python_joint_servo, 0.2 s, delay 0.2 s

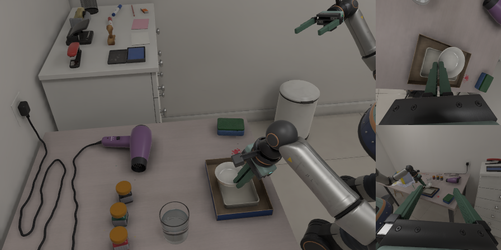R joints 26 22 7 114 -81 85 -24, 431 -118 310, 21 97 -12, 94 -24 -25, 80. L joints -22 52 27 127 55 -89 -97, 355 418 80, 38 1 -92, 86 -36 36, 4. Torso joints 292. Camera 79 962 755, 50 -60 -62, -78 -63 -2
right.servo_j([0.450, 0.377, 0.124, 1.982, -1.421, 1.490, -0.414])
right.gripper.move(0.080)
left.servo_j([-0.377, 0.902, 0.479, 2.213, 0.952, -1.550, -1.691])
left.gripper.move(0.004)
torso.move(0.292)

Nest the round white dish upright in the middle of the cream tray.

left.servo_j([-0.436, 0.852, 0.433, 2.257, 0.895, -1.495, -1.709])
left.gripper.move(0.000)
